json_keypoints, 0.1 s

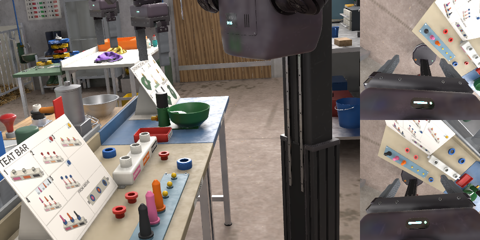R 468 -194 496, 0 0 -100, 0 -100 0, 110. L 468 137 481, 0 0 -100, 0 -100 0, 110. Base. Camera 886 1124 639, -41 -87 -28, -89 45 -9
{"right": {"points": [468.4, -193.9, 615.9, 468.1, -128.8, 495.9, 468.0, -258.8, 495.9]}, "left": {"points": [468.7, 136.7, 601.2, 468.3, 71.9, 481.1, 468.3, 201.9, 481.3]}, "base": [0.0, 0.0, 0.000]}

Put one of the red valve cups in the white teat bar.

{"right": {"points": [468.0, -192.8, 616.4, 467.7, -127.8, 496.4, 467.7, -257.8, 496.4]}, "left": {"points": [468.5, 137.8, 601.5, 468.1, 72.8, 481.4, 468.1, 202.8, 481.6]}, "base": [12.2, 22.6, 0.101]}
